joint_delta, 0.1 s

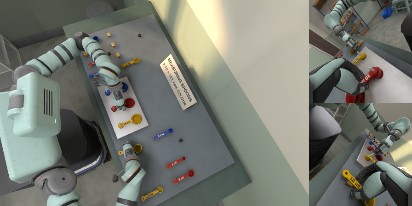R joints 74 107 -47 135 -71 57 127, 432 -219 31, 0 0 -100, 18 98 0, 25, tips 12 21 105, 18 59 105, 3 58 105. L joints 92 51 -47 117 -111 84 147, 482 3 50, 1 -3 -100, 2 100 -3, 9, tips 13 -28 104, 17 -50 105, 3 -50 105. Torso joints 51. Base. Camera 478 -265 898, 19 24 -95, 90 -42 8

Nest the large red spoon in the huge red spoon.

R500500500500500500500501t500500500i500501500m500500500 L499500500500500499499491t501487496i500508497m500504499 B500500500
